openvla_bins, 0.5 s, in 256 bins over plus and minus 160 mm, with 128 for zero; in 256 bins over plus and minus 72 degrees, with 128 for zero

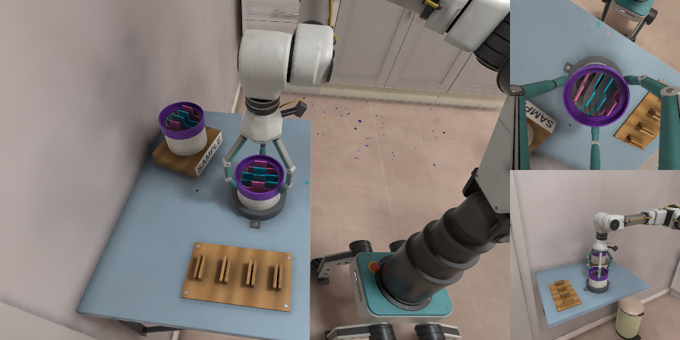R 10 13 669, -1 62 78, -13 77 -62, 106, tips 0 -57 198, 52 31 199, -52 30 200. Base. Camera 623, 1 -62 -79

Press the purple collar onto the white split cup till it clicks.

128 133 134 128 128 128 132 128 128 128 128 128 128 128 128 128 128 128 128
